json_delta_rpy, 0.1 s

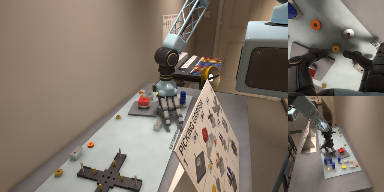R 470 -226 40, 2 -2 -100, -68 74 -3, 36, tips 0 -31 157, 30 123 159, 0 29 160, -30 122 159. Camera 173 515 505, 44 -79 -43, -88 -47 -4

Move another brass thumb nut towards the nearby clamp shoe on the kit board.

{"arm": {"position": {"x": 0.4, "y": -0.1, "z": -9.1}, "rotation": {"roll": 0.2, "pitch": 0.1, "yaw": 0.0}}}
